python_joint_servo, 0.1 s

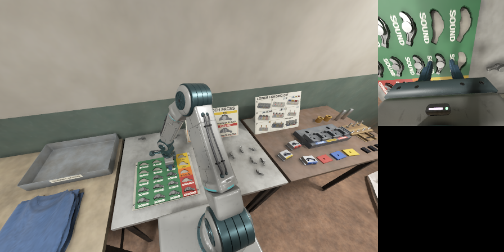R joints -3 45 19 119 -37 22 142, 470 142 28, 0 0 -100, 100 0 0, 42. Torso joints 572. Base. Camera 4 130 788, 71 -18 -68, -24 -97 0
arm.servo_j([-0.060, 0.787, 0.327, 2.070, -0.653, 0.382, 2.478])
arm.gripper.move(0.042)
torso.move(0.572)
base.move(0.000, 0.000, 0.000)

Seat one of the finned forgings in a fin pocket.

arm.servo_j([-0.054, 0.778, 0.334, 2.072, -0.648, 0.389, 2.473])
